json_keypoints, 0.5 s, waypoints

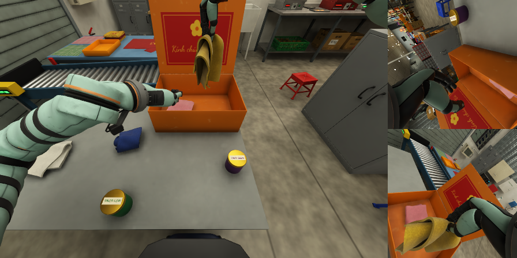R 649 -38 357, 0 0 -100, 91 42 0, 0, tips 8 33 104, 18 43 106, 4 48 107. L 540 84 245, 91 9 -40, -4 99 14, 29, tips 12 -18 104, 17 -60 105, 4 -60 105. Base. Head 0 36. Camera 212 1 475, 64 0 -77, 0 -100 0
{"right": {"points": [648.2, -38.5, 476.9, 639.5, -42.6, 356.9, 657.6, -34.1, 356.9], "thumb": [7.7, 33.0, 103.5], "index": [17.9, 42.6, 105.5], "middle": [3.8, 48.0, 106.6]}, "left": {"points": [430.9, 73.4, 292.9, 539.3, 108.7, 248.2, 541.1, 60.1, 241.3], "thumb": [12.5, -18.5, 104.1], "index": [17.4, -60.1, 105.1], "middle": [3.7, -60.2, 105.1]}, "base": [0.0, 0.0, 0.000], "head": [0.001, 0.621]}

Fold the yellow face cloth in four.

{"right": {"points": [649.5, -36.6, 477.6, 640.7, -41.2, 357.6, 659.2, -32.5, 357.6], "thumb": [17.9, 70.1, 80.5], "index": [15.0, 16.9, 89.7], "middle": [4.4, 31.6, 97.3]}, "left": {"points": [427.0, 73.0, 290.6, 537.1, 107.3, 249.2, 538.3, 58.5, 241.5], "thumb": [12.3, -18.2, 104.2], "index": [17.4, -60.2, 105.1], "middle": [3.7, -60.4, 105.2]}, "base": [0.3, -0.1, 0.000]}
